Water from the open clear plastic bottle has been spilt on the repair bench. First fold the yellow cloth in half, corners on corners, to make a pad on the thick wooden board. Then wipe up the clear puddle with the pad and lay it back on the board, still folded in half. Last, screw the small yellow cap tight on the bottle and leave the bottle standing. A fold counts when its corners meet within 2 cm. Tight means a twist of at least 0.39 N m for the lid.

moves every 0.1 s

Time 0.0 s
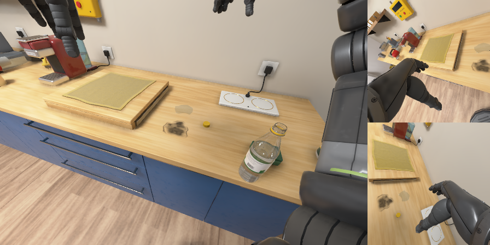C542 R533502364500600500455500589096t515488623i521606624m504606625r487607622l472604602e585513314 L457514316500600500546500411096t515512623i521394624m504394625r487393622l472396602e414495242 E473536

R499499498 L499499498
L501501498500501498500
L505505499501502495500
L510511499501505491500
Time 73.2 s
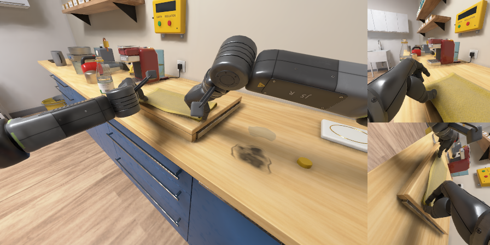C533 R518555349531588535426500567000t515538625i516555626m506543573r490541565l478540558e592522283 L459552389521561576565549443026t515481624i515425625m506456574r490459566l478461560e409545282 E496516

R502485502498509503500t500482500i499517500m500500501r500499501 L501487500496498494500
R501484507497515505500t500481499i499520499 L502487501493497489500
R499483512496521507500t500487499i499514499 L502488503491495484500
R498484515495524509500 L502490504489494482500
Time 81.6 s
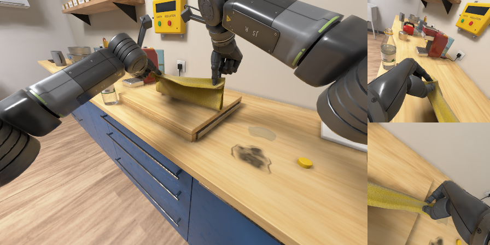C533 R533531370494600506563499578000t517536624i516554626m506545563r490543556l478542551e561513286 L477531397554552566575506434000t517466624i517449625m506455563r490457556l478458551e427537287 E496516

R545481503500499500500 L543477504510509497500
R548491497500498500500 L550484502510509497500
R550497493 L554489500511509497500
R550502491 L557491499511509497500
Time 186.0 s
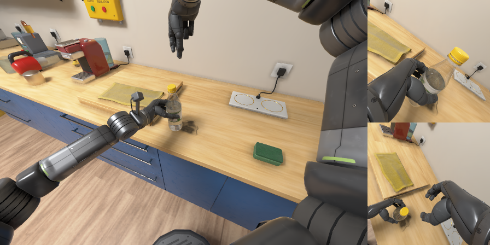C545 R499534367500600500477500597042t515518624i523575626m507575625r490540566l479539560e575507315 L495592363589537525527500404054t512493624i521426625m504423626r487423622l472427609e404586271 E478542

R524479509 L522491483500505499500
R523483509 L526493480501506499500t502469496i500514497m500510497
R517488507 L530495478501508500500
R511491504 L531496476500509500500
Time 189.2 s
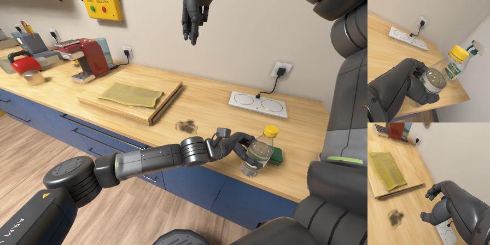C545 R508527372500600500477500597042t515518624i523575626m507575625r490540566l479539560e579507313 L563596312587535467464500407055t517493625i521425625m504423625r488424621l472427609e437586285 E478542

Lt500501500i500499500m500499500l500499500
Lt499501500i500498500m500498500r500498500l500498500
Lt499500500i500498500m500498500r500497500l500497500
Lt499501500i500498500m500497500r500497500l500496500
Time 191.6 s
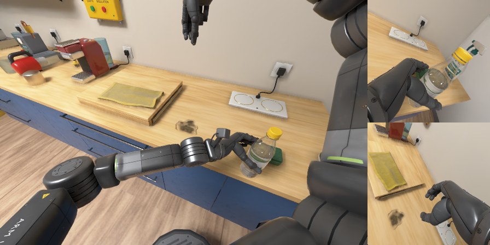C545 R508527371500600500477500597042t515518624i523575626m507575625r490540566l479539560e579507313 L563596312587535467464499407096t515512623i521396625m504394626r488393622l473399604e436586285 E478542

hold
hold
L498499499
L495498500
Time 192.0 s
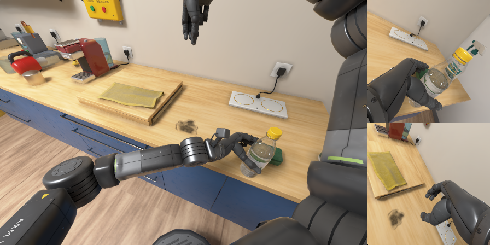C545 R508527371500600500477500597042t515518624i523575626m507575625r490540566l479539560e579507313 L563596312587535467464499407096t515512623i521396625m504394626r488393622l473399604e436586285 E478542

L487497503
L479496506
L471495510
L465492512
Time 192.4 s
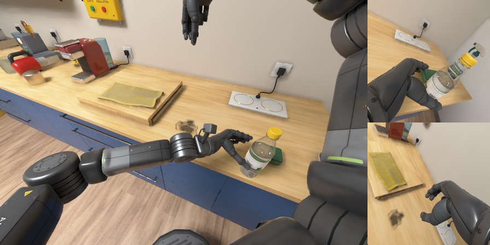C545 R508527371500600500477500597042t515518624i523575626m507575625r490540566l479539560e579507313 L554595316587535467465499406096t515512623i521396625m504394626r488393622l473398604e429581286 E478542

L461487514501501500500
L461482512
L463477512
L466475512e494404498
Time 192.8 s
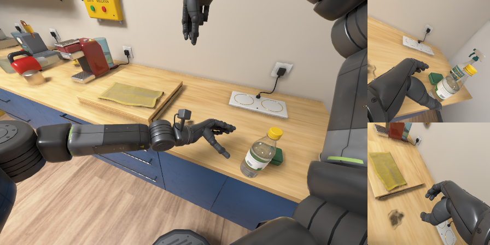C545 R508527371500600500477500597042t515518624i523575626m507575625r490540566l479539560e579507313 L539588322587535466464501407096t515512623i521396625m504394626r488393622l473398604e418557287 E478542

L473477510e502423495
L482484504e503453493
L490492501e503477496
Le503491499
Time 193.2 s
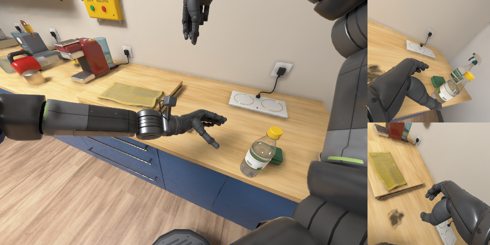C545 R508527371500600500477500597042t515518624i523575626m507575625r490540566l479539560e579507313 L532582324587536466464500407096t515512623i521396625m504394626r488393622l473398604e418535285 E478542

hold
hold
hold
hold
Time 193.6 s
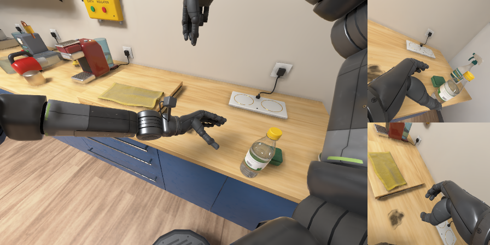C545 R508527372500600500477500597042t515518624i523575626m507575625r490540566l479539560e579507313 L532583325587536466464500407096t515512623i521396625m504394626r488393622l473398603e419535285 E478542

hold
hold
hold
hold
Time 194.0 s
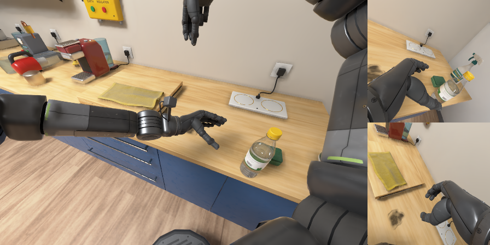C545 R508527372500600500477500597042t515518624i523575626m507575625r490540566l479539560e579507313 L532583324587536466464500407096t515512623i521396625m504394626r488393622l472398603e419535285 E478542

hold
hold
hold
hold
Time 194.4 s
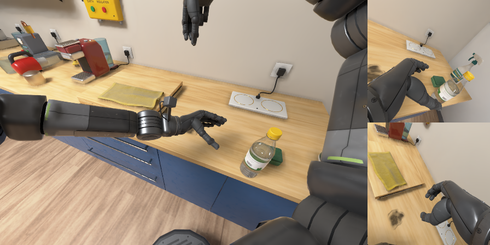C545 R508527371500600500477500597042t515518624i523575626m507575625r490540566l479539560e579507313 L532583324587536466464500407096t515512623i521396625m504394626r488393622l472397603e419535285 E478542

hold
hold
hold
hold
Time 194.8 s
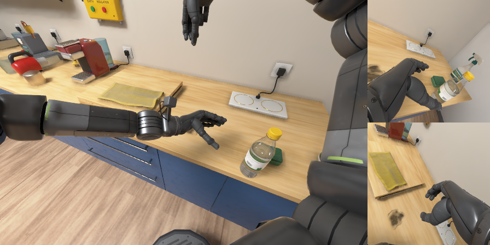C545 R508527371500600500477500597042t515518624i523575626m507575625r490540566l479539560e579507313 L532583324587536466464500407096t515512623i521396625m504394626r488393622l472397603e419535285 E478542

hold
hold
hold
hold
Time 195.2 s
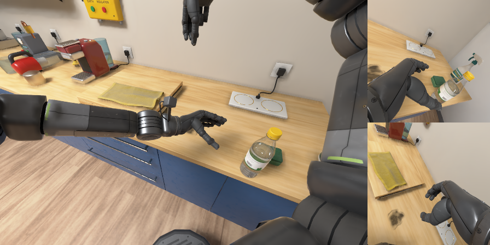C545 R508527371500600500477500597042t515518624i523575626m507575625r490540566l479539560e579507313 L532583324587536466464500407096t515512623i521396625m504394626r488393622l472397603e419535285 E478542

hold
hold
hold
hold
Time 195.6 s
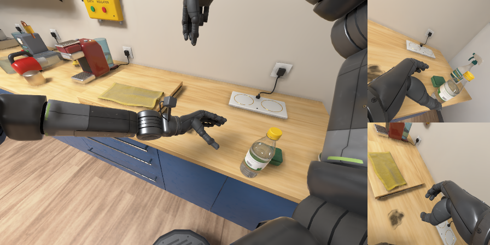C545 R508527371500600500477500597042t515518624i523575626m507575625r490540566l479539560e579507313 L532583324587536466464500407096t515512623i521396625m504394626r488393622l472397603e419535285 E478542

hold
hold
hold
hold
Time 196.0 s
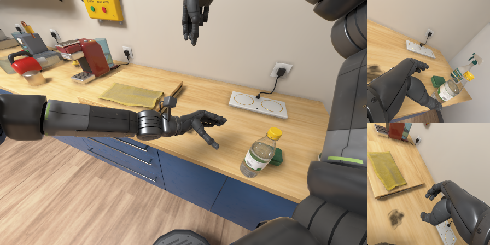C545 R508527371500600500477500597042t515518624i523575626m507575625r490540566l479539560e579507313 L532583324587536466464500407096t515512623i521396625m504394626r488393622l472397603e419535285 E478542

hold
hold
hold
hold
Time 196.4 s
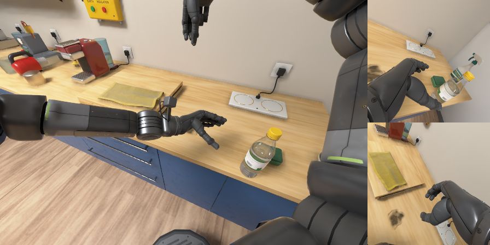C545 R508527371500600500477500597042t515518624i523575626m507575625r490540566l479539560e579507313 L532583324587536466464500407096t515512623i521396625m504394626r488393622l472397603e419535285 E478542

hold
hold
hold
hold
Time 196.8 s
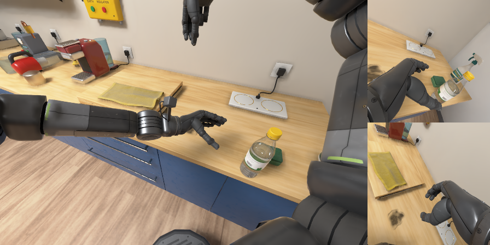C545 R508527371500600500477500597042t515518624i523575626m507575625r490540566l479539560e579507313 L532583324587536466464500407096t515512623i521396625m504394626r488393622l472397603e419535285 E478542

hold
hold
hold
hold
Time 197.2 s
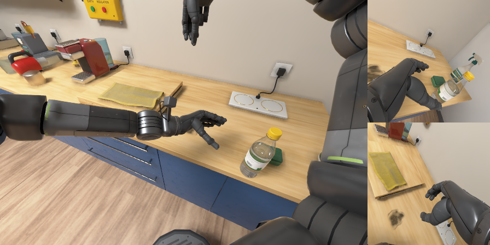C545 R508527371500600500477500597042t515518624i523575626m507575625r490540566l479539560e579507313 L532583324587536466464500407096t515512623i521396625m504394626r488393622l472397603e419535285 E478542

hold
hold
hold
hold
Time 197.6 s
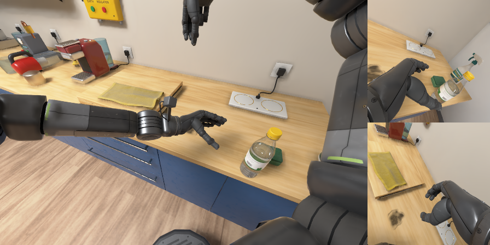C545 R508527371500600500477500597042t515518624i523575626m507575625r490540566l479539560e579507313 L532583324587536466464500407096t515512623i521396625m504394626r488393622l472397603e419535285 E478542

hold
hold
hold
hold
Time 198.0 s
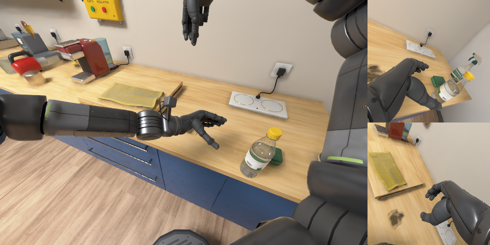C545 R508527371500600500477500597042t515518624i523575626m507575625r490540566l479539560e579507313 L532583324587536466464500407096t515512623i521396625m504394626r488393622l472397603e419535285 E478542

hold
hold
hold
hold
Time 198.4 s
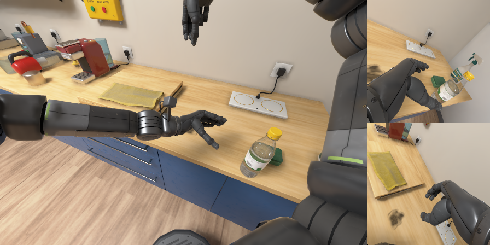C545 R508527371500600500477500597042t515518624i523575626m507575625r490540566l479539560e579507313 L532583324587536466464500407096t515512623i521396625m504394626r488393622l472397603e419535285 E478542

hold
hold
hold
hold
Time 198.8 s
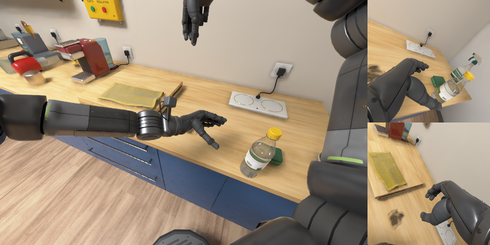C545 R508527371500600500477500597042t515518624i523575626m507575625r490540566l479539560e579507313 L532583324587536466464500407096t515512623i521396625m504394626r488393622l472397603e419535285 E478542

hold
hold
hold
hold
